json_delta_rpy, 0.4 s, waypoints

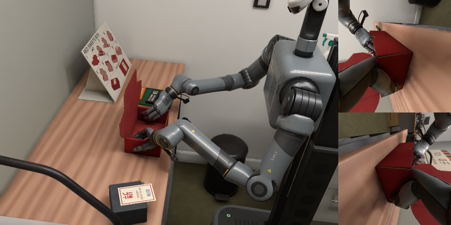R 609 -112 32, 75 -2 -66, 3 100 0, 6, tips 15 35 123, 24 57 124, 6 58 123, -14 59 121. L 612 115 33, 77 6 -64, -1 100 9, 4, tips 17 -35 123, 24 -55 124, 6 -54 124, -13 -53 120. Base. Camera 388 1146 931, 8 -82 -56, -99 -14 6

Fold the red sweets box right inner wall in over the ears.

{"right": {"position": {"x": 0.4, "y": 0.0, "z": -0.1}, "rotation": {"roll": 0.0, "pitch": -0.3, "yaw": 0.1}, "grip": 0.12, "thumb": {"thumb_x": -0.1, "thumb_y": -3.1, "thumb_z": 0.3}, "index": {"index_x": 0.1, "index_y": 3.3, "index_z": 0.0}, "middle": {"middle_x": 0.0, "middle_y": 3.6, "middle_z": 0.1}, "ring": {"ring_x": 0.0, "ring_y": 3.4, "ring_z": 0.0}}, "left": {"position": {"x": 0.5, "y": -2.0, "z": 0.0}, "rotation": {"roll": -0.3, "pitch": -0.4, "yaw": -0.5}, "grip": 0.10, "thumb": {"thumb_x": -0.1, "thumb_y": 3.2, "thumb_z": 0.0}, "index": {"index_x": 0.1, "index_y": -3.3, "index_z": 0.2}, "middle": {"middle_x": 0.0, "middle_y": -3.3, "middle_z": 0.3}, "ring": {"ring_x": 0.0, "ring_y": -3.0, "ring_z": 0.1}}}
